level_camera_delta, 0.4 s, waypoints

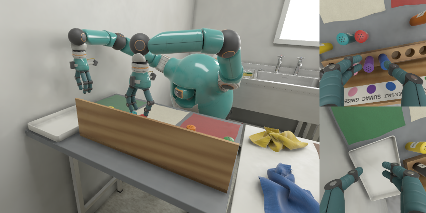R -354 284 861, 1 100 2, 73 1 -68, 44, tips 0 -31 146, 12 29 147, -12 30 147. L -61 284 644, 0 100 0, 75 0 -66, 50, tips 0 34 145, 12 -33 146, -12 -33 146. Base. Camera 425, 2 38 92, 100 -5 0

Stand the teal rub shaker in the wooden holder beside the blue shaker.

R500500500500500500501t500500500i500500500m500499500 L481502546500531501507t500504500i500496500m500497500 B500500500
